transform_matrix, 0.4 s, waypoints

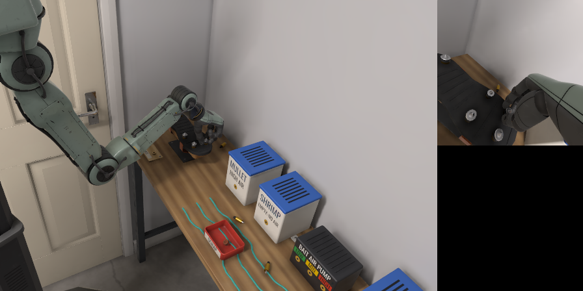R 657 -107 119, 0 0 -100, 96 -27 0, 11, tips 19 40 149, 32 69 151, 8 71 151, -13 48 80. Base. Camera -297 -788 1014, 66 43 -62, 60 -79 9
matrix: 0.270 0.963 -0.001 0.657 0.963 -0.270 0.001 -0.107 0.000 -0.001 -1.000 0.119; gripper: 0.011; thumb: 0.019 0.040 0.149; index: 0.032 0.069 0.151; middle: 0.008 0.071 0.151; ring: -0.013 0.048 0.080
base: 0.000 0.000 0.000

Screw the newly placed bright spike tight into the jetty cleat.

matrix: 0.445 0.896 -0.002 0.657 0.896 -0.445 0.002 -0.107 0.001 -0.002 -1.000 0.118; gripper: 0.000; thumb: 0.022 0.067 0.139; index: 0.028 0.057 0.145; middle: 0.007 0.059 0.144; ring: -0.013 0.048 0.076
